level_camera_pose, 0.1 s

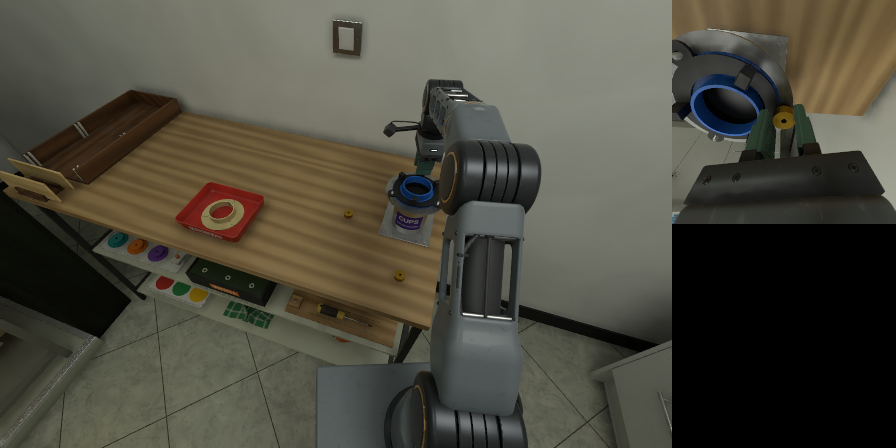R 230 502 621, 1 100 1, 6 -1 100, 26. Base. Head -2 50. Camera 661, 0 77 64, 100 0 0
R557625405501600501506499600026 B500500500 E500500

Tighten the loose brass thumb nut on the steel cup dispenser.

R557625405501600501507499600041 E501500
